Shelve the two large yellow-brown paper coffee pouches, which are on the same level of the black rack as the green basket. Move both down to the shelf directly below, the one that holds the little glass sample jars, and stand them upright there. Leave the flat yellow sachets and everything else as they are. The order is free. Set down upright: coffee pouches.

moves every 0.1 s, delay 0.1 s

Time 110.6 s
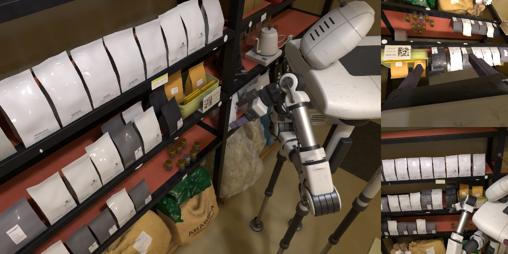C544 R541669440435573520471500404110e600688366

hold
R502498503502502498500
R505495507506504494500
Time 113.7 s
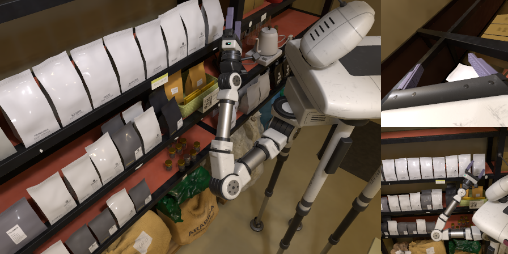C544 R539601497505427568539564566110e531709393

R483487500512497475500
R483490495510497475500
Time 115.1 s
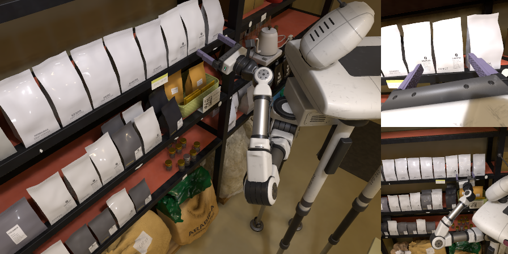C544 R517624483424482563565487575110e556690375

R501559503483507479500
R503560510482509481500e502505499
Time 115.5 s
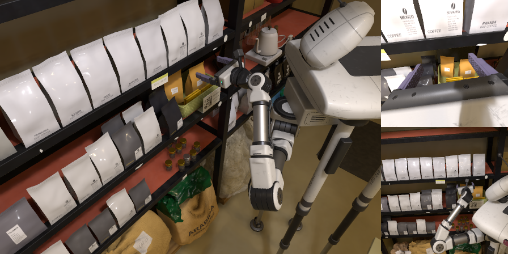C544 R517649485432519571569486571110e560694373

R500549535484512489500e475488513
R499545538486511492500
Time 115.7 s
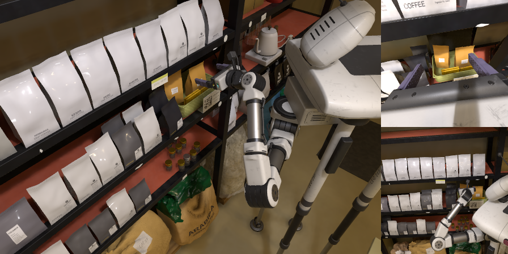C544 R518659491440534573574488566110e557693374

R499540540488510495500
R499537541489509498500
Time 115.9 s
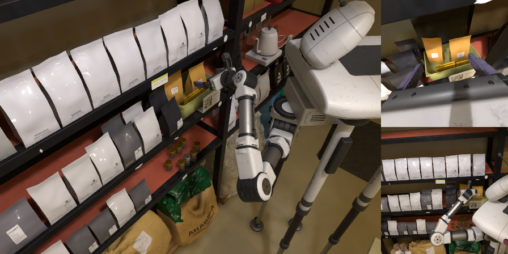C544 R517669499448543573578490562110e551690378

R500534540491509500500
R502530536492508501500e475486521
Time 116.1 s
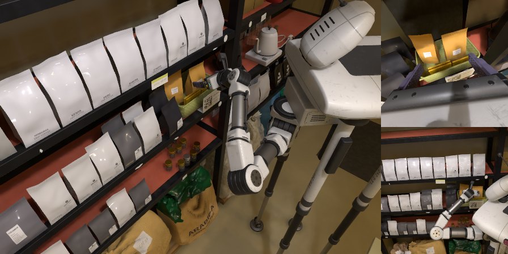C544 R517676508453550573582494557110e544687382

R503524529494506501500e481486519
R503518522496504502500
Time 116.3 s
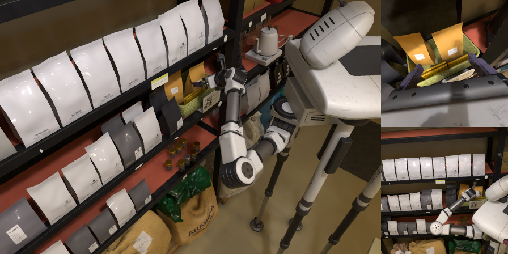C544 R517682516457553573585497552110e539684387

R502511513498503502500
R501504505
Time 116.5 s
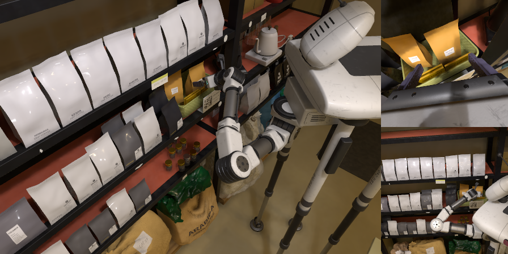C544 R518686520458554573587500550110e535682391

hold
hold
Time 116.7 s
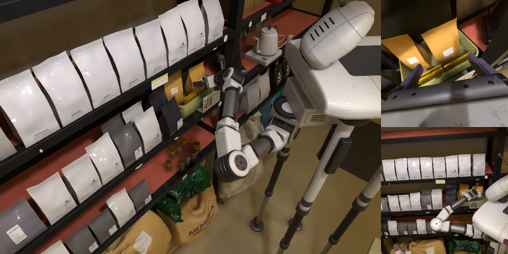C544 R518686520458554573587500549110e534682392

R500501501500499499500
R498503507499496499500
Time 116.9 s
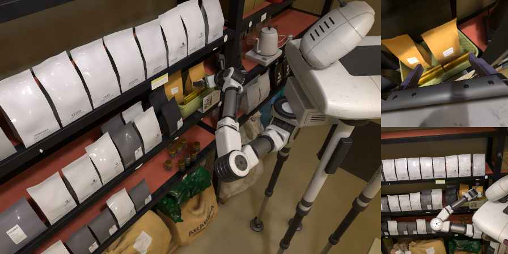C544 R518686520458554573587500549110e534682392

R496505514498492499500
R494507521497489499500
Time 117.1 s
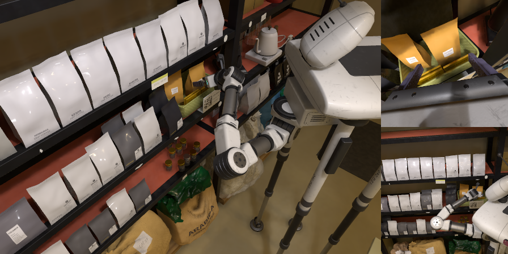C544 R518687522456556571585500553110e533680393

R491510525497487498500
R488512528497487497500
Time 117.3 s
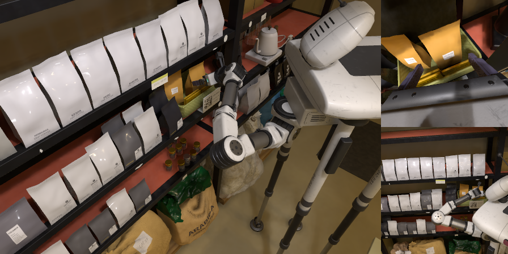C544 R516689527451558566580500560110e530673399

R485514529497488498500e474486547
R482514526498492499500e476500539
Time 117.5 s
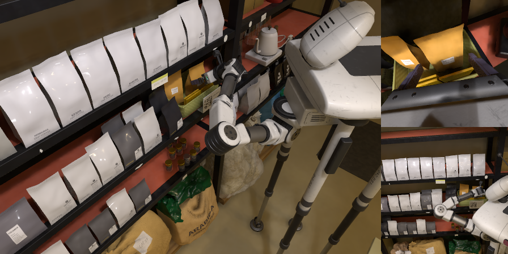C544 R513692533447560559574500567110e526666408

R481512523
R483509517
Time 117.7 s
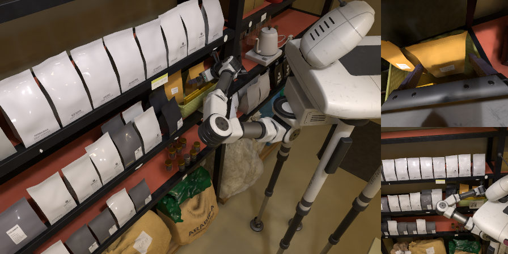C544 R509695539444562556571500570110e521666417

R487507513
R492504507
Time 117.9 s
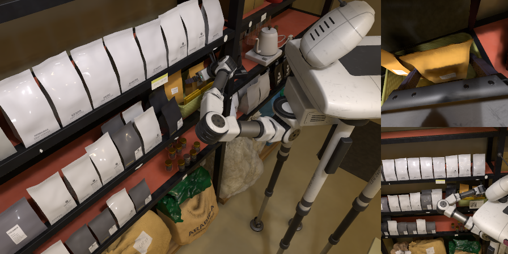C544 R506696542444561556571500571110e519667421

hold
R500500500
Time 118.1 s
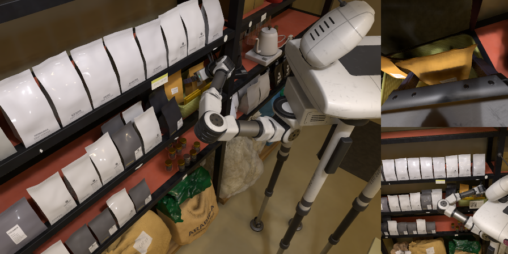C544 R505697543444561556571500570110e518667422

hold
R500500500500500500466
R499500501
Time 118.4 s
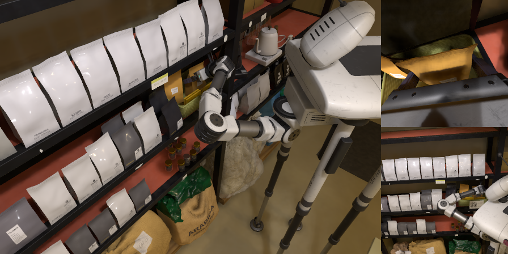C544 R505697543444561556571500570110e518667422

R498500501
hold
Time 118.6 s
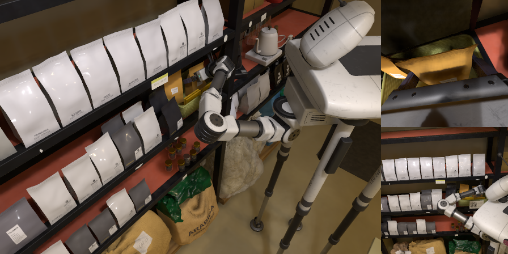C544 R505697543444561556571500570110e518668423

hold
hold
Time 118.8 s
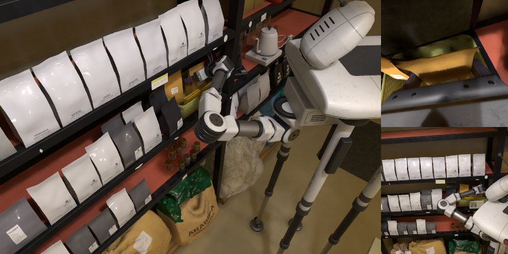C544 R504697544444561556571500570089e518668423

hold
hold
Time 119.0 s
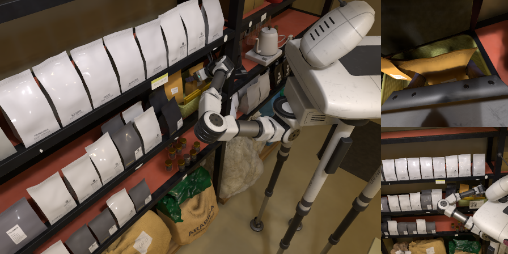C544 R504697544444561556571500570077e518668423

hold
R500491500501500501500
R500481499503500503500
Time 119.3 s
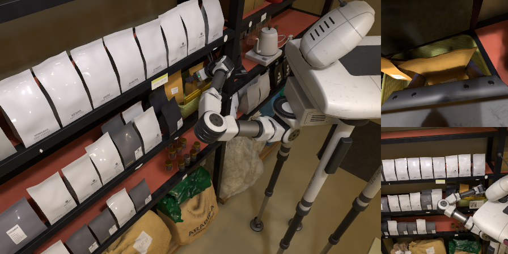C544 R504697544444561556571500570077e518668423

R499472497506500506500e507494490
R499467495508501509500
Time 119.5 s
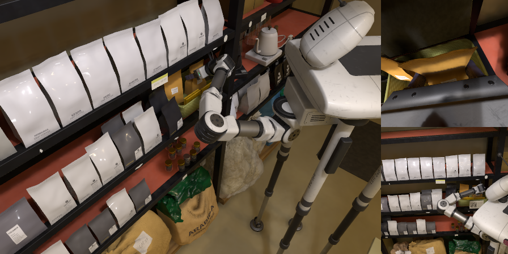C544 R504692543443558558571500570077e518667422

R500464493510501510500
R502464490510502509500
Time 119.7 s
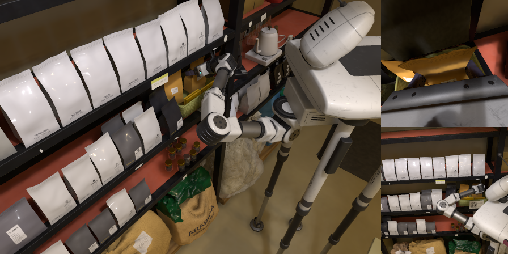C544 R504685542439550562571500570077e520666419

R506466484509503508500e511507475
R509469480508504508500e514509472
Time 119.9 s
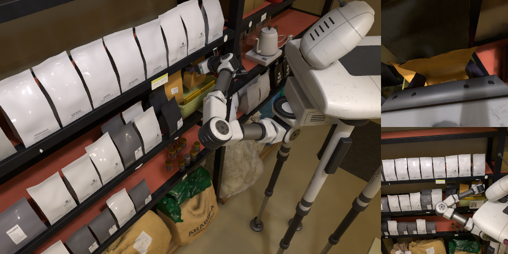C544 R505678540438542566573500569077e521668415

R510477480506504506500e513511473
R508486482504503503500e511512478
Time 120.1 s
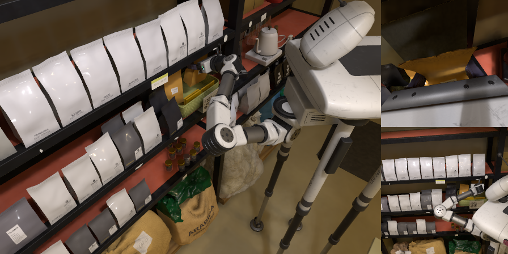C544 R507672535437535570574500567077e524669409

R504493490502502501500
hold
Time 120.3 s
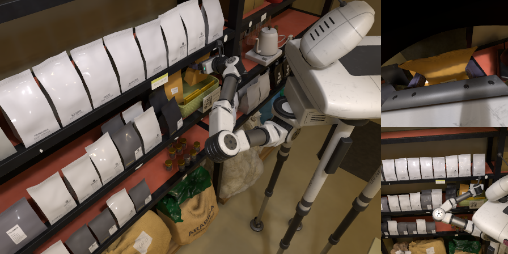C544 R508669532438532572576500565077e526672404

R500499500
hold
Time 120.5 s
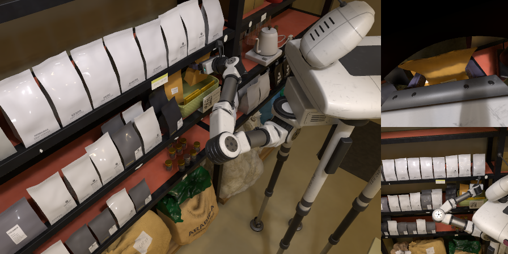C544 R508669531439532572576500565077e527673403

hold
hold
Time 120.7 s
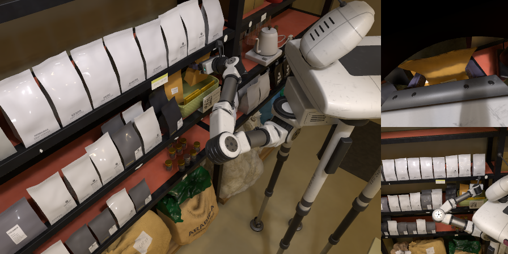C544 R508669531439532572576500565077e527673403

hold
hold
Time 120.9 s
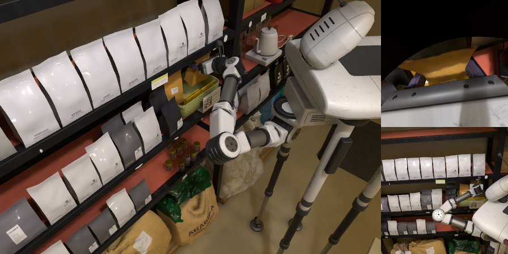C544 R508669531439532572576500565077e527673403

R504497489500502501500
R508495477501504501500
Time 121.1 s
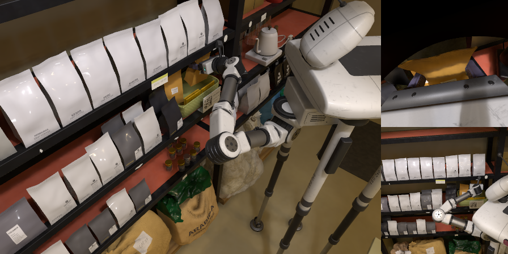C544 R508669531439532572576500565077e527673403

R510496464500505500500
R509498456499506499500e532532459
